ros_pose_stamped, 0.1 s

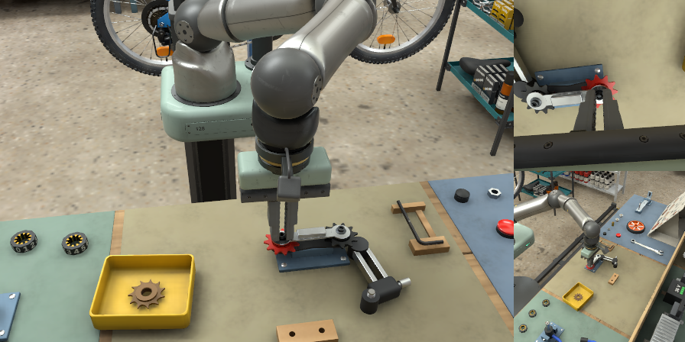R 635 76 931, 0 0 -100, -3 -100 0, 8. Base. Camera 1128 -21 1426, -78 10 -62, 13 99 -1
pose: {position: {x: 0.6346, y: 0.0759, z: 0.9314}, orientation: {x: -1.000, y: 0.017, z: -0.002, w: 0.000}}
gripper: {position: 0.0083}
base: {forward: 0.0000, left: 0.0000, turn_left: 0.000}

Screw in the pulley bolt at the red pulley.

pose: {position: {x: 0.6345, y: 0.0757, z: 0.9314}, orientation: {x: -1.000, y: 0.017, z: -0.002, w: 0.000}}
gripper: {position: 0.0233}
base: {forward: 0.0000, left: 0.0002, turn_left: 0.000}
